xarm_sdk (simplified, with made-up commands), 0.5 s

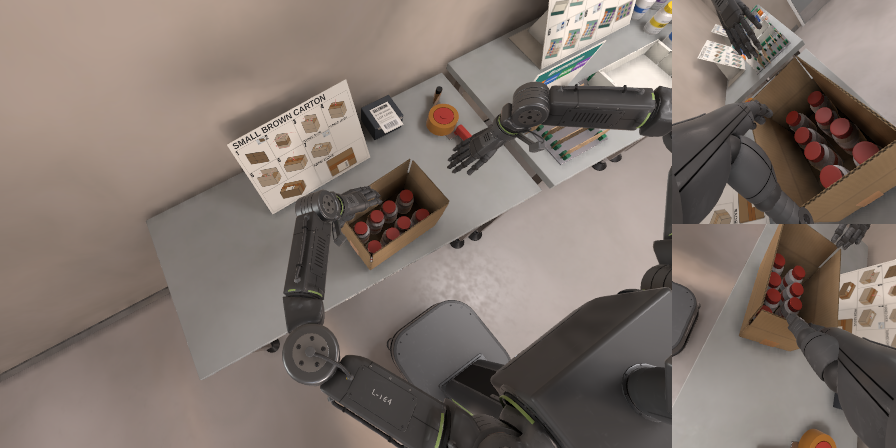R 495 -255 283, -15 -34 -93, 39 84 -37, 25, tips 46 87 62, 23 121 81, 3 128 86, -15 122 82, -34 103 72. L 573 109 256, 0 0 -100, 0 100 0, 81, tips 12 31 89, 18 -110 90, 3 -111 91, -11 -111 87, -26 -105 71. Base. Camera 328 269 1061, 30 -12 -95, -56 -83 -8
right.set_servo_cartesian([495.5, -254.6, 282.6, -158.2, 0.1, 155.0])
right.set_gripper_position(259)
right.move_thumb(46.3, 87.4, 62.0)
right.move_index(22.6, 120.8, 81.4)
right.move_middle(3.5, 128.4, 86.1)
right.move_ring(-14.9, 121.8, 82.1)
right.move_little(-33.9, 102.9, 71.9)
left.set_servo_cartesian([572.6, 109.1, 256.3, 179.8, -0.1, -179.8])
left.set_gripper_position(850)
left.move_thumb(12.4, 31.4, 88.9)
left.move_index(18.0, -109.7, 90.1)
left.move_middle(3.2, -110.7, 90.9)
left.move_ring(-10.7, -110.7, 87.4)
left.move_little(-26.0, -104.5, 70.7)
base.move(0.0, 0.0, 0.0)

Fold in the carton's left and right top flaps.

right.set_servo_cartesian([492.4, -236.8, 211.5, -158.1, 0.1, 155.0])
right.set_gripper_position(262)
right.move_index(22.8, 121.2, 80.7)
right.move_middle(3.4, 128.4, 86.0)
right.move_ring(-14.8, 121.7, 82.2)
right.move_little(-33.9, 103.0, 71.8)
left.set_servo_cartesian([569.5, 91.7, 184.3, 179.8, -0.2, -179.8])
left.move_thumb(12.5, 31.6, 88.7)
left.move_index(18.0, -109.8, 90.1)
left.move_middle(3.3, -110.6, 90.9)
left.move_ring(-10.8, -110.6, 87.8)
left.move_little(-26.3, -105.2, 69.5)
